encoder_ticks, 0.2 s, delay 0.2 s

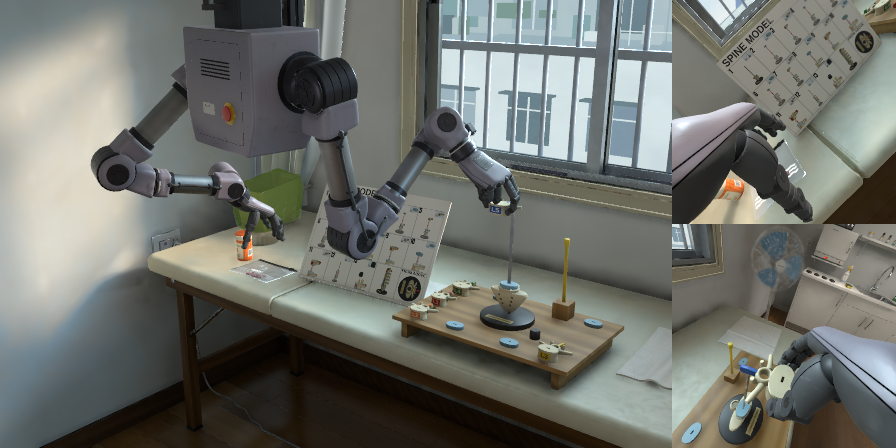R joints 9 -4 127 -39 -106 64, 422 -352 353, 30 5 -95, 18 -98 1, 44, tips 15 16 124, 23 76 126, 5 75 125, -12 43 56, -28 40 51. L joints -53 13 133 0 -43 13, 200 305 145, 0 0 -100, -100 0 0, 96, tips 15 12 123, 26 -105 124, 5 -106 125, -16 -106 122, -40 -102 103. Torso joints 470. Base. Camera -921 -1519 866, 57 76 -30, 80 -61 -1
2148,2004,3498,1602,839,2777,44,15,16,124,23,76,126,5,75,125,-12,43,56,-28,40,51,1441,2199,3563,2045,1562,2201,96,15,12,123,26,-105,124,5,-106,125,-16,-106,122,-40,-102,103,470,0,0,2048

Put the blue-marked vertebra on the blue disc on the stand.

2209,2000,3400,1606,870,2799,29,16,26,122,23,71,125,5,70,124,-12,44,56,-27,40,51,1440,2200,3563,2045,1562,2202,96,15,12,123,26,-105,124,5,-106,125,-16,-106,122,-40,-102,103,470,0,0,2048
